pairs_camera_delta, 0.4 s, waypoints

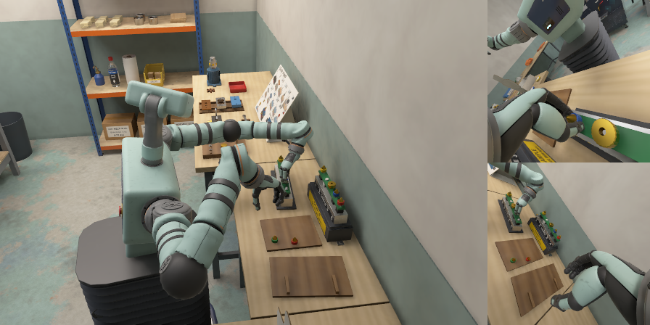R 64 113 1037, 1 83 55, 90 -25 36, 42, tips 13 12 105, 18 66 105, 3 67 105. L 170 67 1536, 2 84 54, 55 -46 70, 12, tips 19 -26 104, 14 -54 106, 2 -47 104. Base. Camera 1002, -1 -83 -55

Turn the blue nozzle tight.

R: position x=+0 y=+0 z=+0 grip=+1 thumb thumb_x=+0 thumb_y=-1 thumb_z=+0 index index_x=+0 index_y=+0 index_z=+0 middle middle_x=+0 middle_y=+0 middle_z=+0 | L: position x=-1 y=-3 z=-5 rotation rx=+0.5 ry=-0.4 rz=-0.4 grip=+5 thumb thumb_x=+0 thumb_y=+3 thumb_z=+0 index index_x=-1 index_y=-3 index_z=+0 middle middle_x=+0 middle_y=-3 middle_z=+0
